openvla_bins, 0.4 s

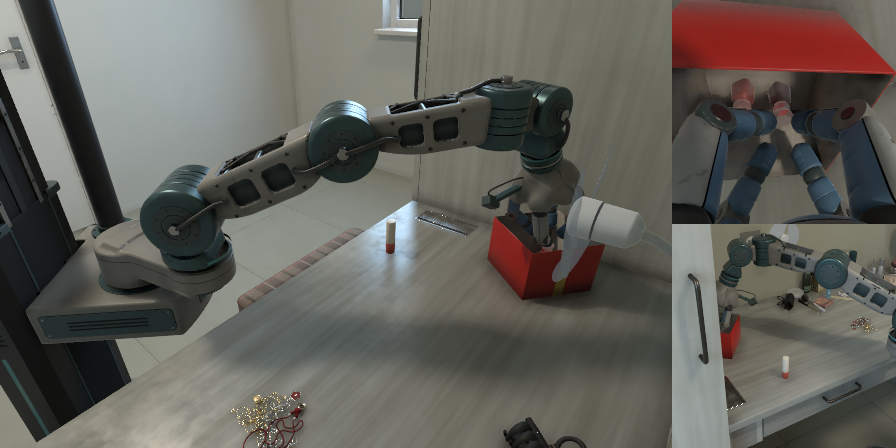R 386 10 773, 38 67 63, 43 -74 53, 26, tips 0 -22 157, 23 0 157, 0 23 158, -22 0 158. Camera 493, -4 -87 -49

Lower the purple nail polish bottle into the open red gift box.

93 78 100 128 128 128 96 128 117 128 140 128 128 128 140 128 116 128 128
